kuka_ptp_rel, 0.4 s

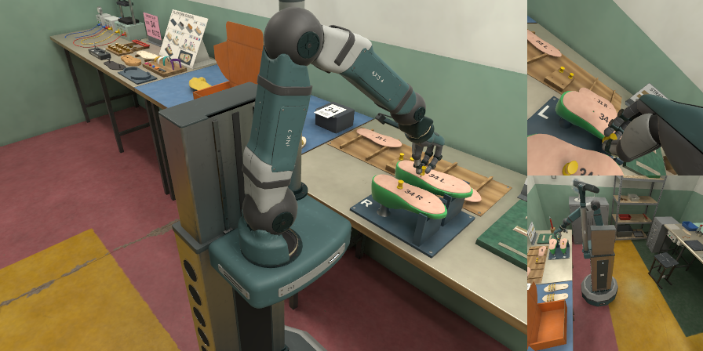R joints -78 3 126 13 1, 142 461 174, -1 1 -100, 22 97 1, 4, tips 15 37 124, 24 55 125, 6 57 125. Torso joints 540. Base. Camera 558 -409 748, -65 52 -55, 64 77 -4

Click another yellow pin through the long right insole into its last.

PTP_REL {A1 6.51, A2 -2.01, A3 5.25, A4 -3.11, A5 -0.03}
GRIP(0.0)
